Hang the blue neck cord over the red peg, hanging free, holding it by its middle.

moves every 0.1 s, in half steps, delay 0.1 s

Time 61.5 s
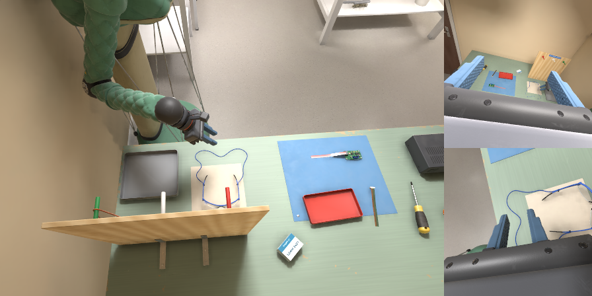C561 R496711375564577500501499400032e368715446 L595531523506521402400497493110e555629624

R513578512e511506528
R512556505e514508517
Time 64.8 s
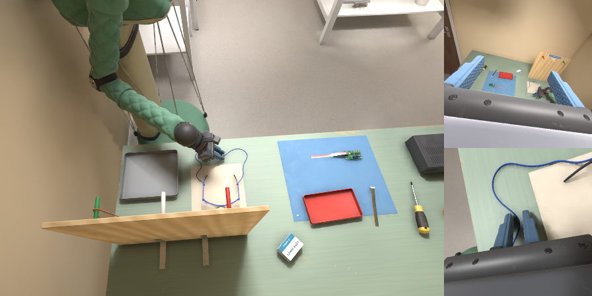C561 R503748377562579501501500400017e372717455 L595531523506521402400496493110e555629624

R499500498500500500497
hold
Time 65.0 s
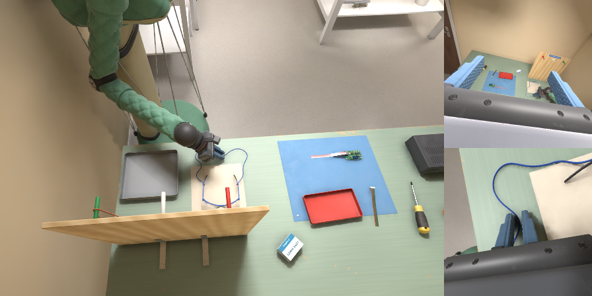C561 R503748377562579501502500400012e371717455 L595531523506521402400496493110e555629624

R499500498500500500497
hold
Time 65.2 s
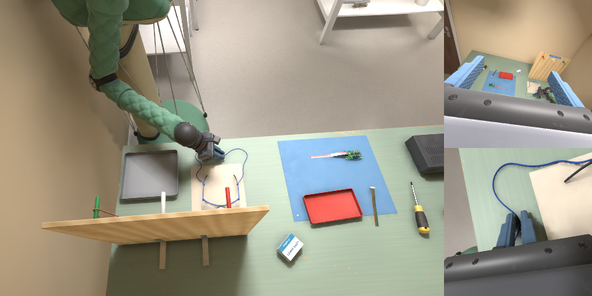C561 R503748377562579501502500400008e371717455 L595531523506521402400496493110e555629624

R499500498500500500497
hold
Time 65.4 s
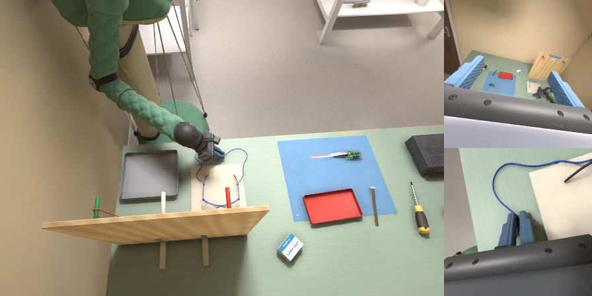C561 R503748377562579501502500400002e371717455 L595531523506521402400496493110e555629624

hold
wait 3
R499490498
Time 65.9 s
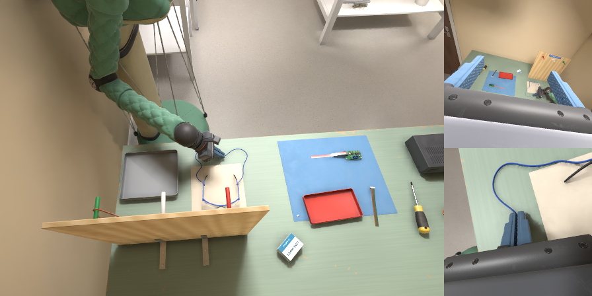C561 R503748377562579501502500400002e371717455 L595531523506521402400496493110e555629624

R499474498
R499448493497500500500e511504485
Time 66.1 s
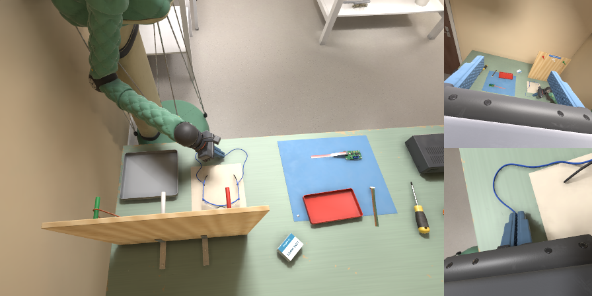C561 R503746377562579501502500400002e371717455 L595531523506521402400496493110e555629624

R498424486496502501500e514504477
R500406473493502501500e519506457
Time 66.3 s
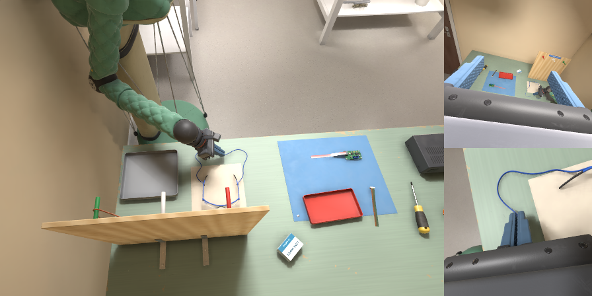C561 R503740376562579500502499400002e371717454 L595531522506521402400496493110e555629624

R501398462490502504500e523506441
R501398452487502503500e526508430
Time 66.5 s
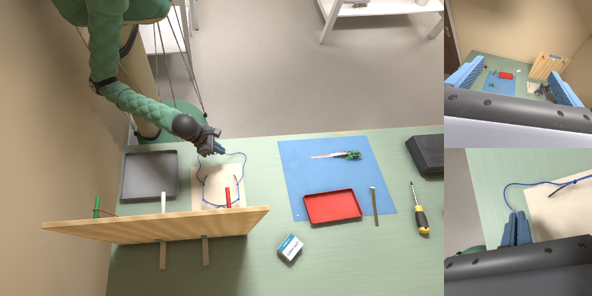C561 R504730373561579497501496400002e372717450 L595531523506521402400497493110e555629624

R502398445487502503500e530504421
R504398444484502503500e533504416
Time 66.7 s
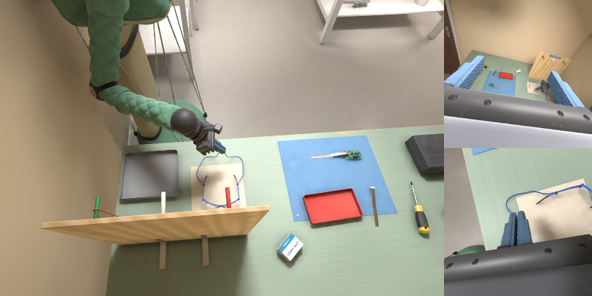C561 R504719368560580493500491400002e374718444 L595531523506521402400497493110e555629624

R502398445483502504500e534500415
R501400446483504504500e536496410
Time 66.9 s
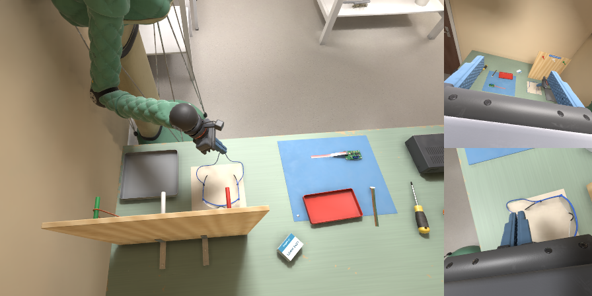C561 R505709362559580488500485401002e377718435 L595531522506521402400496493110e555629624

R501396446483504504500e538492406
R501396446483504504500e539488402
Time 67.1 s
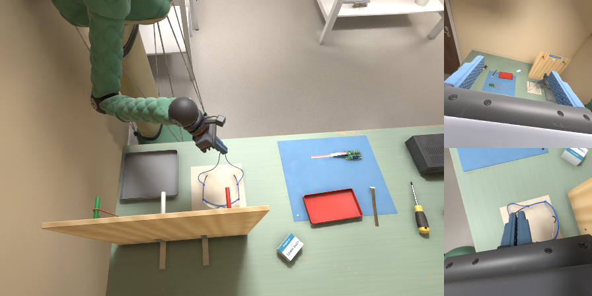C561 R505698356557580482499479402002e380717426 L595531522506521402400496493110e555629624

R502398448481502503500e541484401
R504406449483502504500e539480405
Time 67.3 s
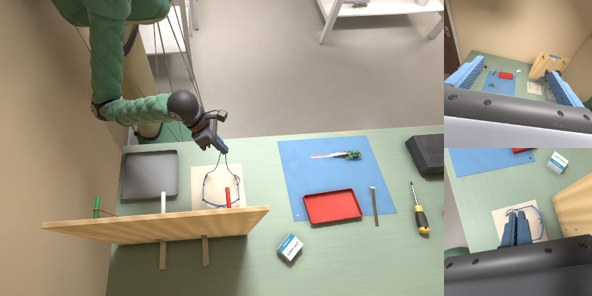C561 R505688351556580476498473404002e383716416 L595531522506521402400497493110e555629624

R501408452483504504500e535474403
R500418457484504503500e505454393
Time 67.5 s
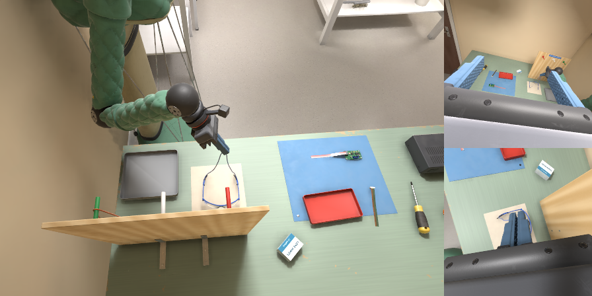C561 R506678345554579471498467406002e387714407 L595531522506521403400496493110e555629624

R498428464489502502500e493448395
R499432469490502504500e495446403
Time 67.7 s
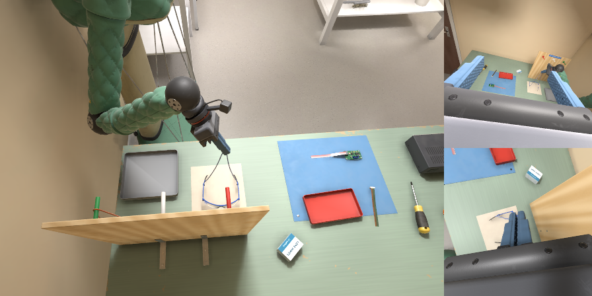C561 R506670341553578466497462408002e387710397 L595531522506521403400496493110e555629624

R499432469489502502500e490436400
R502432472490502501500e495438409
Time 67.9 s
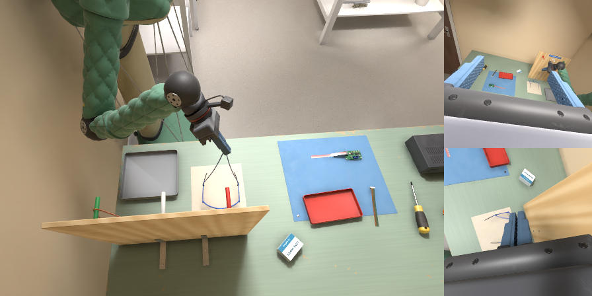C561 R506664337552577463497459409002e386704387 L594531522506521403400497493110e555629624

R501430470491500502500e495432409
R501430470491500502500e495426412
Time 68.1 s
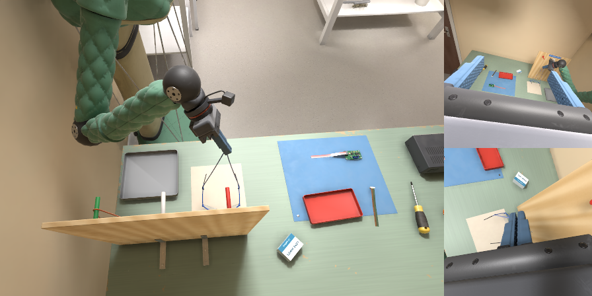C561 R507657334551576460496456411002e384698378 L594531522506521403400497493110e555629624

R502432472491502502500e504436422
R500430473493502501500e521452436
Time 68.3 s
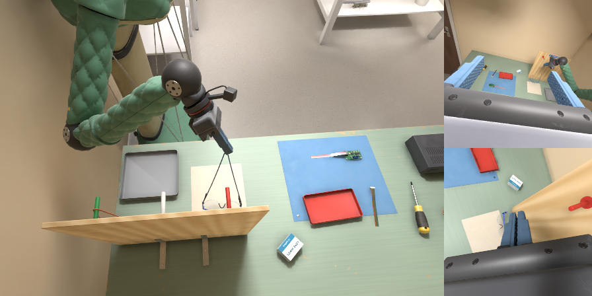C561 R507650330550575458497453412002e383690369 L595531522506521403400496493110e555629624

R499428474493502501500e513440433
R500432476e499426429
